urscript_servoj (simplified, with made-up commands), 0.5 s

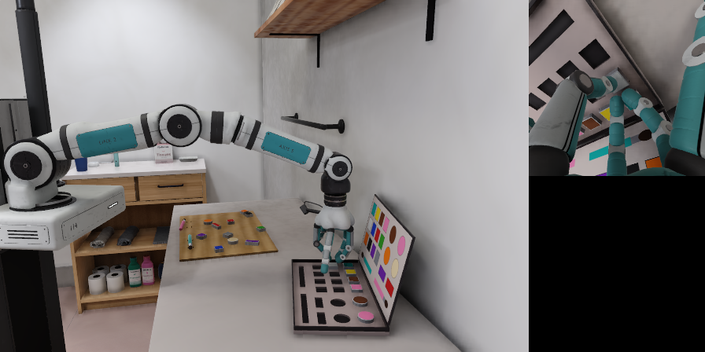R joints -12 71 41 0 68 9, 780 157 42, 0 0 -100, 100 6 0, 12, tips 0 -13 146, 109 -36 133, 8 12 146, -8 11 146, -112 -36 130. Torso joints 663. Base. Camera 717 -851 474, -12 97 -20, 99 12 -2
servoj([-0.2136, 1.2318, 0.7237, 0.0007, 1.1869, 0.1539])
rq_move(236)
set_thumb([0.000, -0.013, 0.146])
set_index([0.109, -0.036, 0.133])
set_middle([0.008, 0.012, 0.146])
set_ring([-0.008, 0.011, 0.146])
set_little([-0.112, -0.036, 0.130])
set_torso([0.663])
set_base([0.000, 0.000, 0.0000])

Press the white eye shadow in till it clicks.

servoj([-0.2132, 1.2424, 0.7251, 0.0007, 1.1757, 0.1539])
rq_move(247)
set_thumb([0.000, -0.009, 0.145])
set_index([0.112, -0.037, 0.130])
set_middle([0.006, 0.008, 0.146])
set_ring([-0.007, 0.009, 0.147])
set_little([-0.111, -0.036, 0.131])
set_base([0.000, 0.000, -0.0001])
